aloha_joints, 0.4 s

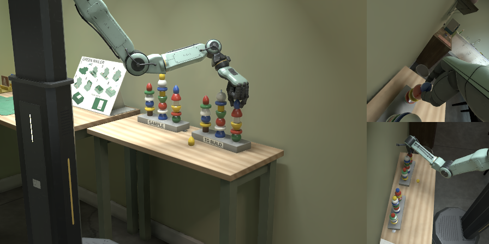R joints 37 29 75 -30 -82 55, 545 -468 208, 1 0 -100, -7 -100 0, 12, tips 18 34 148, 21 76 150, 8 54 75, -14 52 68. Torso joints 777. Camera -1238 -1545 738, 76 59 -28, 61 -79 0
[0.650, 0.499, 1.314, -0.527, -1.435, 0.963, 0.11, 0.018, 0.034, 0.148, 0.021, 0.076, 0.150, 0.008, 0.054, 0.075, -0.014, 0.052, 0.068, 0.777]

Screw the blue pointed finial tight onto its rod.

[0.603, 0.652, 1.048, -0.647, -1.625, 1.423, 0.00, 0.026, 0.061, 0.139, 0.025, 0.052, 0.141, 0.008, 0.053, 0.076, -0.014, 0.052, 0.068, 0.777]
